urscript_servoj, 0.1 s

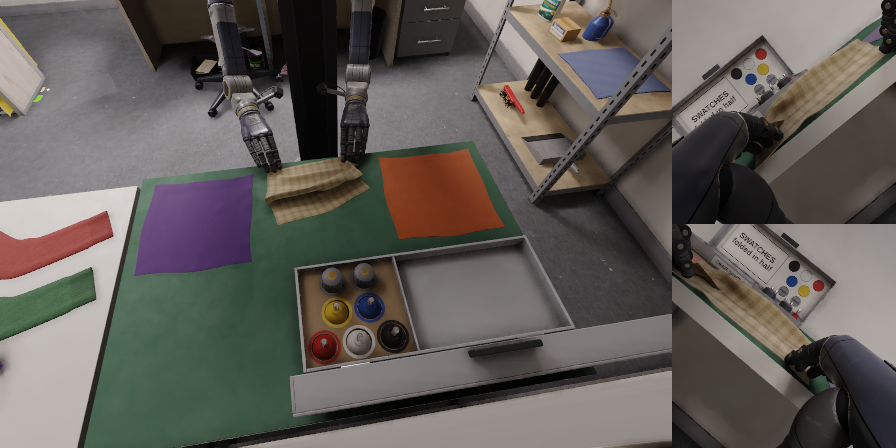R joints -7 -51 2 97 -23 29 18, 265 -148 -23, 56 16 -81, 78 23 58, 96, tips 15 -12 123, 21 106 124, 4 108 125, -13 107 121, -28 103 103. L joints 12 -51 -17 94 -20 28 1, 265 57 -24, 57 -14 -81, -78 19 -59, 96, tips 15 12 123, 21 -106 124, 3 -108 125, -13 -106 122, -28 -103 103. Torso joints 597. Base. Camera 904 -60 638, -53 7 -84, 14 99 -1
servoj([-0.1171, -0.8894, 0.0336, 1.6894, -0.3955, 0.5004, 0.3180]) # right
rq_move(0) # right
set_thumb([0.015, -0.012, 0.123]) # right
set_index([0.021, 0.106, 0.124]) # right
set_middle([0.004, 0.108, 0.125]) # right
set_ring([-0.013, 0.107, 0.121]) # right
set_little([-0.028, 0.103, 0.103]) # right
servoj([0.2030, -0.8929, -0.3012, 1.6326, -0.3506, 0.4881, 0.0183]) # left
rq_move(0) # left
set_thumb([0.015, 0.012, 0.123]) # left
set_index([0.021, -0.106, 0.124]) # left
set_middle([0.003, -0.108, 0.125]) # left
set_ring([-0.013, -0.106, 0.122]) # left
set_little([-0.028, -0.103, 0.103]) # left
set_torso([0.597])
set_base([0.000, 0.000, 0.0000])

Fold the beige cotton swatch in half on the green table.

servoj([-0.1083, -0.9132, 0.0298, 1.6861, -0.3951, 0.5156, 0.3073]) # right
rq_move(18) # right
set_index([0.021, 0.105, 0.125]) # right
set_middle([0.004, 0.100, 0.126]) # right
set_ring([-0.012, 0.107, 0.122]) # right
set_little([-0.028, 0.104, 0.103]) # right
servoj([0.1962, -0.9159, -0.2910, 1.6282, -0.3498, 0.4990, 0.0148]) # left
rq_move(18) # left
set_index([0.021, -0.101, 0.125]) # left
set_middle([0.004, -0.096, 0.126]) # left
set_ring([-0.014, -0.106, 0.122]) # left
set_little([-0.028, -0.105, 0.103]) # left
set_base([0.000, 0.000, -0.0002])
